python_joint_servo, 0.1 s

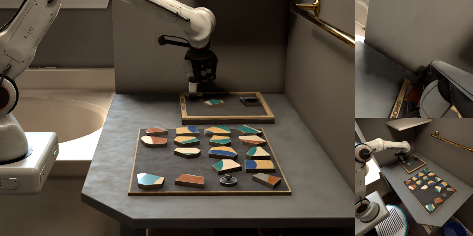R joints -20 29 88 25 64 -105, 602 341 26, 0 0 -100, 8 100 0, 26, tips 23 35 155, 24 100 157, 9 63 89, -14 60 80, -31 59 73. Torso joints 381. Base. Camera 520 -1418 535, 2 95 -32, 100 -2 0
arm.servo_j([-0.354, 0.498, 1.530, 0.438, 1.116, -1.827])
arm.gripper.move(0.026)
arm.move_thumb(0.023, 0.035, 0.155)
arm.move_index(0.024, 0.100, 0.157)
arm.move_middle(0.009, 0.063, 0.089)
arm.move_ring(-0.014, 0.060, 0.080)
arm.move_little(-0.031, 0.059, 0.073)
torso.move(0.381)
base.move(0.000, 0.000, 0.000)

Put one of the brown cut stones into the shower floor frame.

arm.servo_j([-0.354, 0.497, 1.532, 0.440, 1.114, -1.828])
arm.gripper.move(0.011)
arm.move_thumb(0.023, 0.036, 0.155)
arm.move_index(0.024, 0.099, 0.157)
arm.move_ring(-0.014, 0.061, 0.079)
arm.move_little(-0.030, 0.059, 0.073)
